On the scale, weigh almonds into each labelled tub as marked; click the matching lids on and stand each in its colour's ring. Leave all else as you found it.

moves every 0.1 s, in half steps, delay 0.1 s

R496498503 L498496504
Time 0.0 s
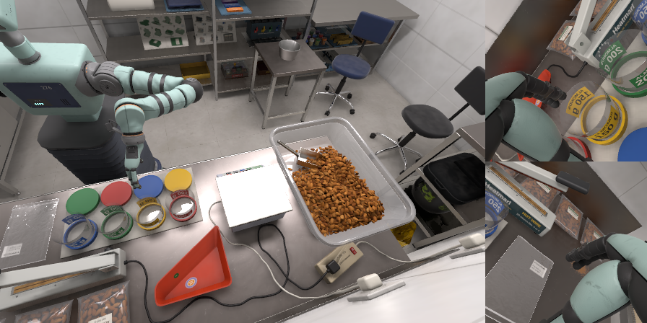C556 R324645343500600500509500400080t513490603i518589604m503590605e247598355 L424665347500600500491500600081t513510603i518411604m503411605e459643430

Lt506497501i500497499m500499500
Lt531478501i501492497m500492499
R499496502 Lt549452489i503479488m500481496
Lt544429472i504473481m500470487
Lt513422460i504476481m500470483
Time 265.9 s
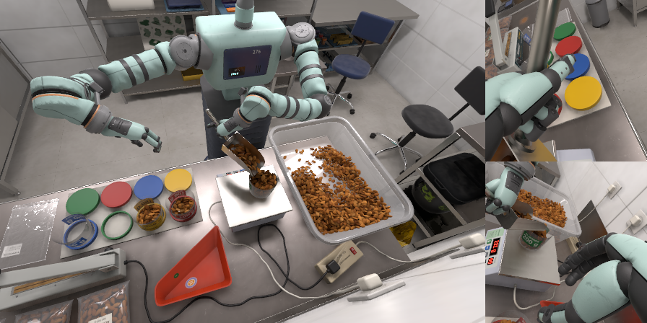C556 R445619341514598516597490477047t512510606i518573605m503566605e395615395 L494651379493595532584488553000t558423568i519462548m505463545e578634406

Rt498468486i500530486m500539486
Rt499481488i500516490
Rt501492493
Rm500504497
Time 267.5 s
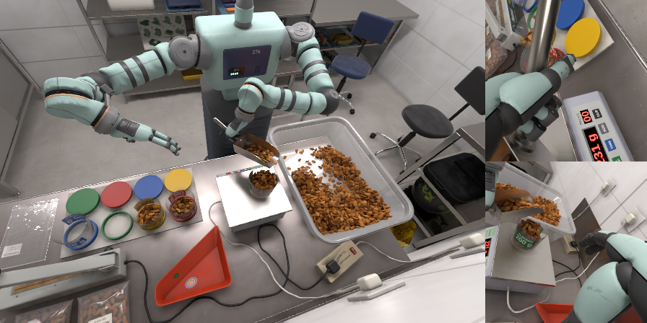C556 R452621340517598512595487470080t513469589i518610590m503611591e395617396 L508660382526596505578475557000t558423568i519462548m505463545e584628406

R600532504483532489500e517562493 L581486523501500498500
R599532501482532488500 L581486523
R601534502482532488500 L581488523
R603534503482532491500 L581488523e570502542
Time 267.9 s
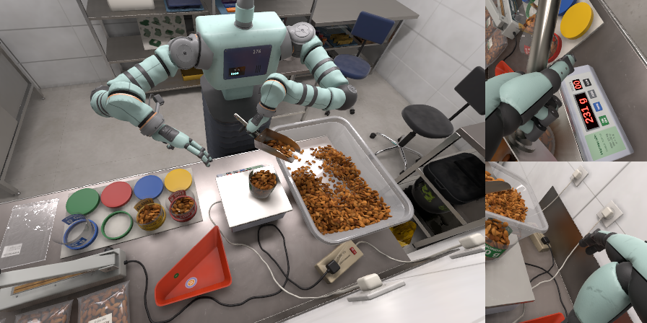C556 R474629340525597494583476451080t513469589i518610590m503611591e397629395 L526658387527596505578475557000t558423568i519462548m505463545e601627412

R605532504483532489500e549552472 L583486524e568504547
R603530503483530489500e562558469 L584488525
R596530503486530488500e569560473 L584488525502502501500
R573528507493528483500 L584488525
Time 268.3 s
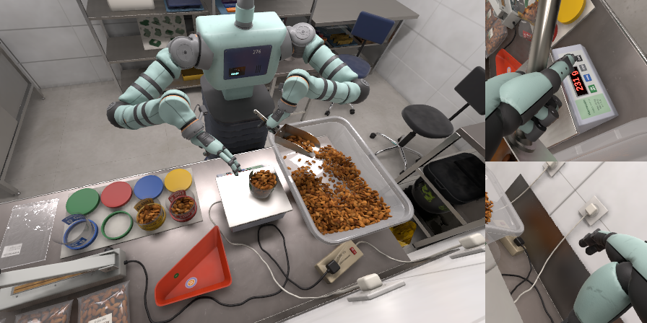C556 R496637339528593477568464436080t513469589i518610590m503611591e407640389 L544657391527596505578475557000t558423568i519462548m505463545e616628423

R550524509500524479500 L585490527502504501500
R526520511509520475500 L584492529504506502500
R509518514514516474500 L584492529504506502500e550500581
R501516512517516473500 L584492529504504502500e543498582
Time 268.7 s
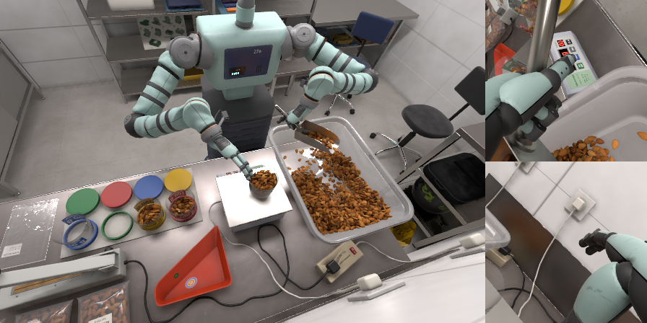C556 R506642340537589473551457426080t513469589i518610590m503611591e417651389 L560655396525597506580476554000t558423568i519462548m505463545e630627439

R502516510518516471500 L586492530504504502500e538492586
R502516510518516471500 L587492528504506502500e532488585
R502518513517514473500 L587492528504506502500
R502518513519514474500 L586492530504506502500
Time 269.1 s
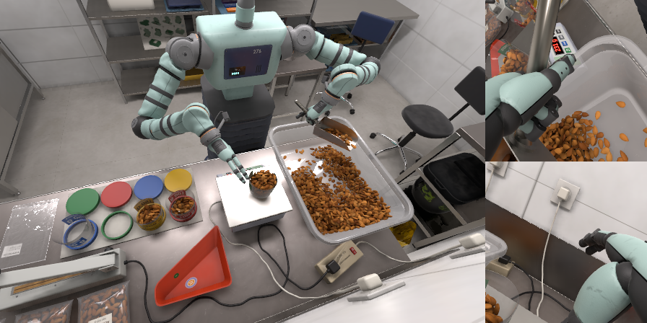C556 R507646343555581480530459414080t513469589i518610590m503611591e419661395 L581655403523597507583477550000t558423568i519462548m505463545e638626458

R501518512520516472500 L584490529504506502500
R501518512518516471500 L584490529504506502500e509480568
R501518512517516473500 L584492529504506502500
R501518514517516473500 L587492528504504502500
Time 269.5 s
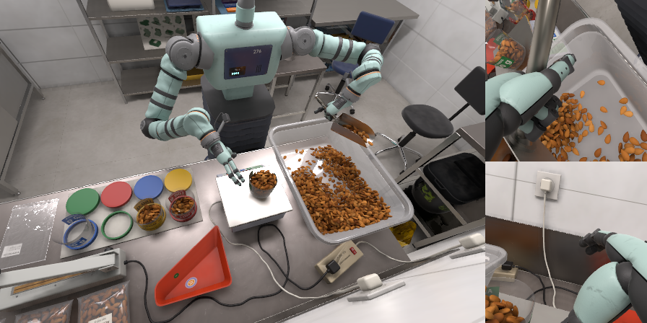C556 R508651345569570484511467406080t513469589i518610590m503611591e422670403 L600654409521597509586478546000t558423568i519462548m505463545e642621476

R501518514517516473500 L587492528504504502500
R501518512518516471500 L584492529504506502500
R501518512518516471500 L578490528504506502500
R501520512519516474500 L548492517
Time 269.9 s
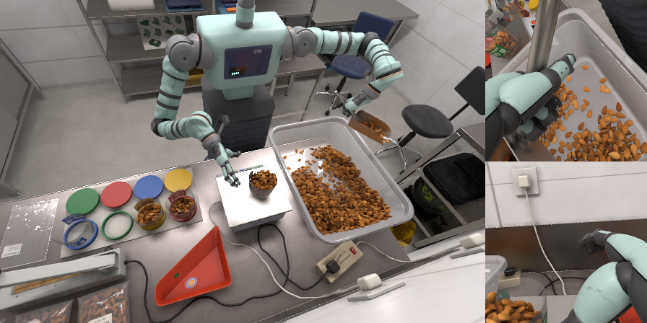C556 R509655348581556483494480402080t513469589i518610590m503611591e427679413 L619653415519598511588479541000t558423568i519462548m505463545e642616487

R501520512519514474500 L515494506
R501520512518514471500 L499494502498500499500
R501518512517514473500
R500510509510510485500
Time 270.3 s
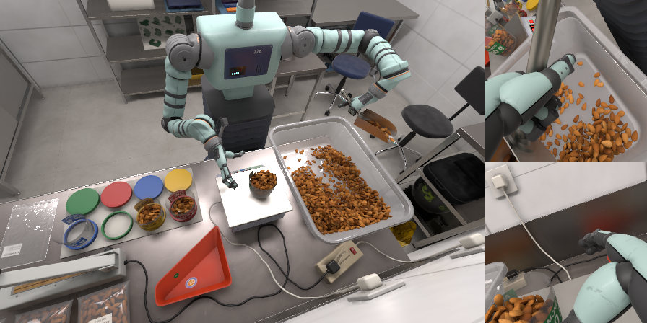C556 R510659350589540481480497402080t513469589i518610590m503611591e434685425 L623653416518598511589479541000t558423568i519462548m505463545e642614490

hold
hold
hold
hold
hold
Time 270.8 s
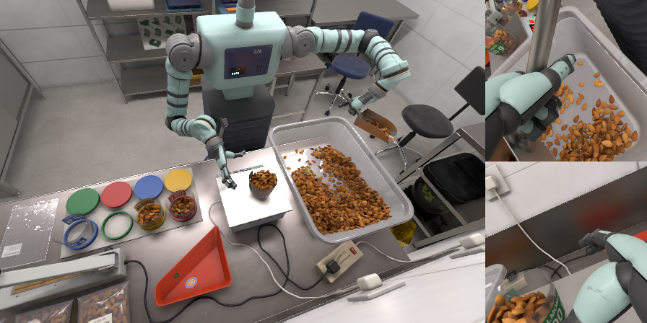C556 R511660350590538479477500403080t513469589i518610590m503611591e437687429 L623653416518598511589479541000t558423568i519462548m505463545e642614490

R496496503
L493494501
R496496503
L495496502
hold
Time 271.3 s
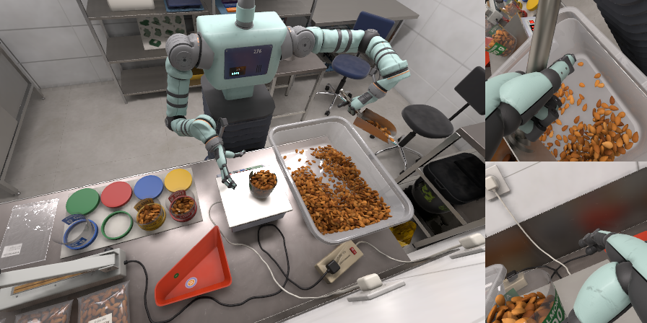C556 R510660351590538479477500403080t513469589i518610590m503611591e437687429 L622652416518598511589479541000t558423568i519462548m505463545e642614490

hold
R513518498499500497500t500501501i500499501m500499501
R529536493t500505504i500495504m500495504
R533540493
R533534493500498500500t500504504i500496504m500495504
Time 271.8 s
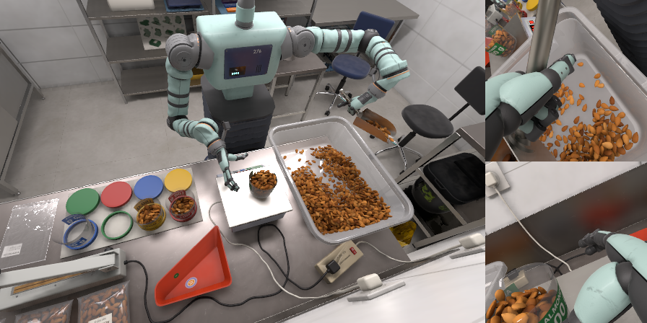C556 R514664350591537479477500403080t513470590i518609591m503610592e439688430 L622652416518598511589479541000t558423568i519462548m505463545e642614490

R531524494i500497503m500496503e507498490
R527514496t500501502e500496482
R525510495t500502501e508498486
R523508494t500499499i500497502e516500491
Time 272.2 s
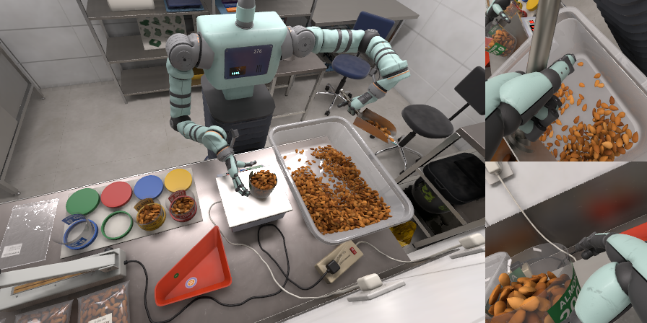C556 R521670348591537480478500402080t513474594i518605595m503605596e442688429 L622652416518598511589479541000t558423568i519462548m505463545e642614490

R525506495t500503501i500496502m500498501e512498486
R524508497t500500499i500499500m500499500e503496481
R514504499t500501501i500501499m500501500e500496487
Rt500499500m500501500
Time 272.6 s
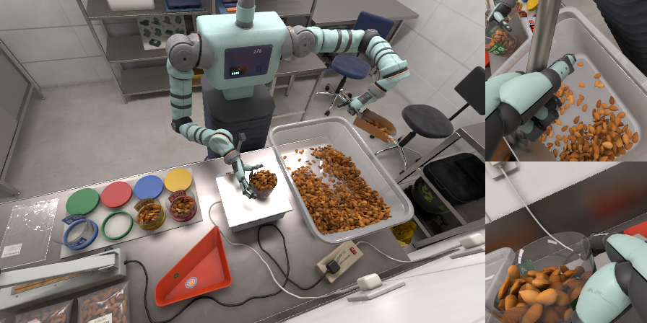C556 R527673347591537480478500402080t513475594i518601597m503603597e444687426 L622653416518598511589479541000t558423568i519462548m505463545e642614490

hold
hold
Rt500501501i500498502m500497502
Rt500506504i500493505m500491506
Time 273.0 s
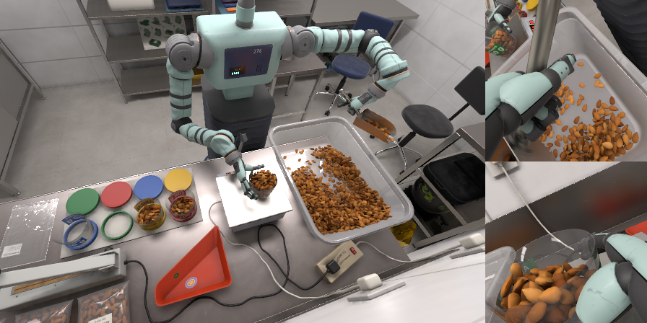C556 R528673347591537480478500402080t513475595i518603596m503604597e444687425 L622652416518598511589479541000t558423568i519462548m505463545e642614490

Rt500512507i500489508m500488508
Ri500487507m500487506
Rt500508505i500495503m500488504
R497498501t500500499m500501499
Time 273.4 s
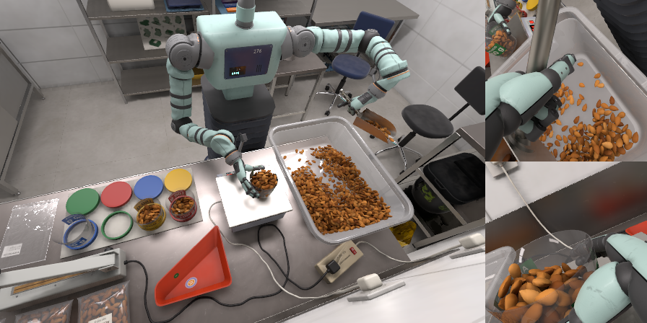C556 R528673347591537480478500402080t513482600i518595602m503593604e444687425 L622652416518598511589479541000t558423568i519462548m505463545e642614490

Ri500498500m500503498
hold
Rt500507503i500489504m500492502
Rt500510504i500489504
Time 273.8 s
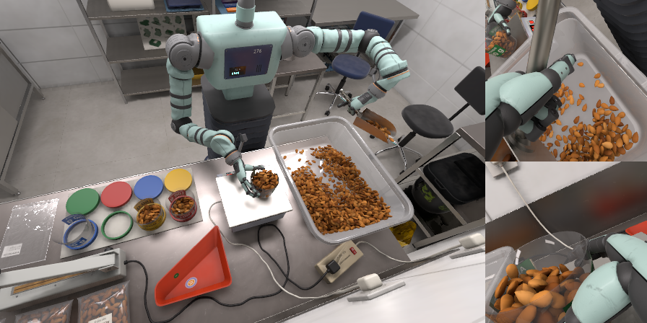C556 R528673346591537480478500402080t513483599i518591603m503592603e444687425 L622652416518598511589479541000t558423568i519462548m505463545e642614490

Rt500511504
Rt500511503i500491503m500496501
Rt500512503i500490503
Ri499488503m500496500
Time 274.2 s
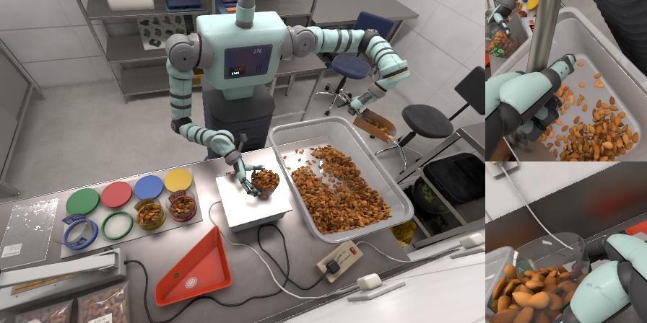C556 R528673347591537480478500402080t513486601i518589604m503585606e444687425 L622652416518598511589479541000t558423568i519462548m505463545e642614490

Rt500511502
hold
hold
hold
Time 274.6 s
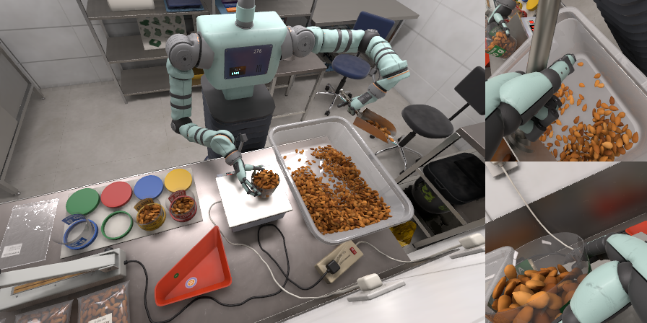C556 R528673347591537480478500402080t513487602i517588604m503585605e444687425 L622652416518598511589479541000t558423568i519462548m505463545e642614490

R497468501
R497440501
R501432503t501513503i500488503m500495500
R504436505498500499500e520492470
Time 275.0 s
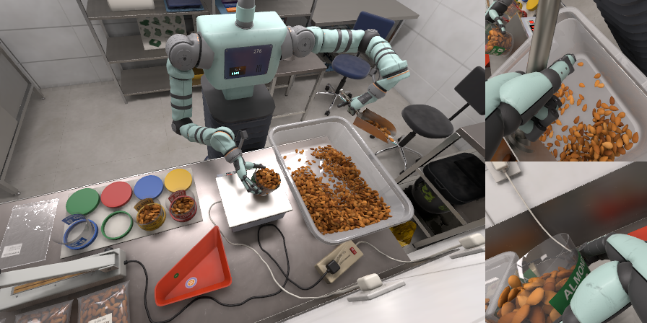C556 R528667346591537480478500402080t512488602i517587605m503586605e445686423 L622652416518598511589479541000t558423568i519462548m505463545e642614490

R524450510e517488464
R548470517497500501500e518484458
R567486520e520482454
R578496524497500501500e524478451
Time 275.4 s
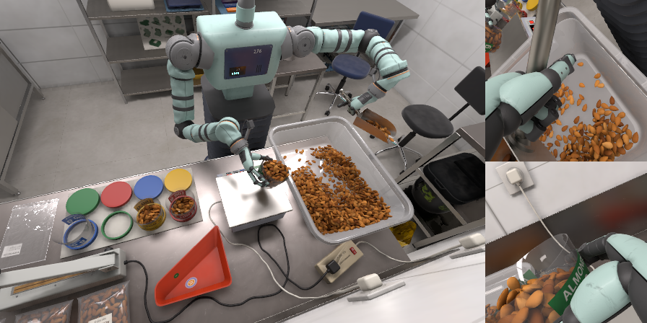C556 R534657348591537479478499402080t511487602i517587605m503585605e450684416 L622652416518598511589479541000t558423568i519462548m505463545e642614490

R582498525496500503500e529474450
R581498527e535468446
R579498526496498503500e547472459
R580498525e561482483
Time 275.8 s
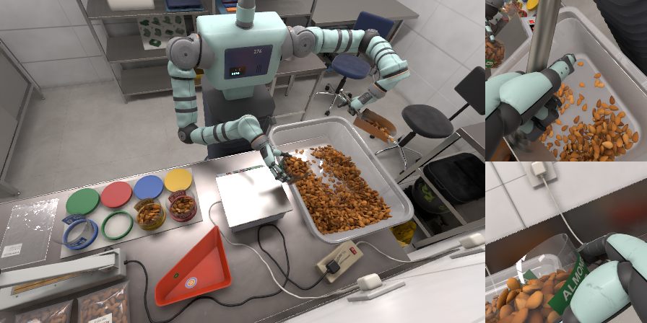C556 R553658353590538478478497403080t511488602i517587605m503585605e456679405 L622653416518598511589479541000t558423568i519462548m505463545e642614490

R580500525498500504500e571486499
R579498526496500503500e572486505
R571496524494500503500e563484504
R557496521491500509500e554482501
